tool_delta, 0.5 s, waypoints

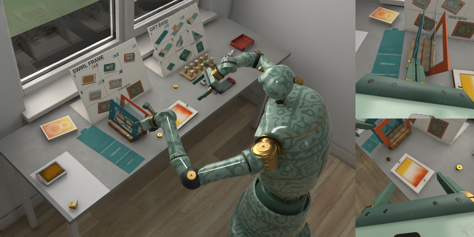R 226 1386 1569, -66 74 -12, -18 0 98, 110. L -59 1422 1342, -62 66 43, 66 14 74, 1. Base. Camera 1542, 7 71 70, 100 -9 0

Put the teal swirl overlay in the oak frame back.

R500500500 L649466365499510513499
